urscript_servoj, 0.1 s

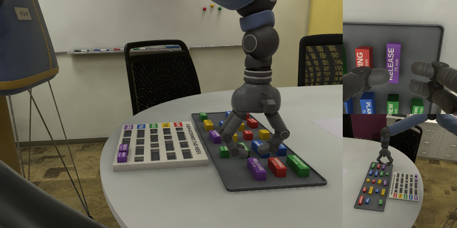R joints 103 43 -124 82 -67 13 -55, 859 -430 57, -1 1 -100, -100 -7 1, 27, tips 0 -25 159, 15 24 160, -15 24 160. Torso joints 639. Base. Camera 691 -1073 359, -4 96 -29, 100 3 -3
servoj([1.8053, 0.7538, -2.1654, 1.4316, -1.1705, 0.2339, -0.9659])
rq_move(210)
set_thumb([0.000, -0.025, 0.159])
set_index([0.015, 0.024, 0.160])
set_middle([-0.015, 0.024, 0.160])
set_torso([0.639])
set_base([0.000, 0.000, 0.0000])

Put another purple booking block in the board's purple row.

servoj([1.7919, 0.7454, -2.1665, 1.4084, -1.1575, 0.2258, -0.9759])
set_middle([-0.015, 0.023, 0.160])
set_base([0.000, 0.000, -0.0001])
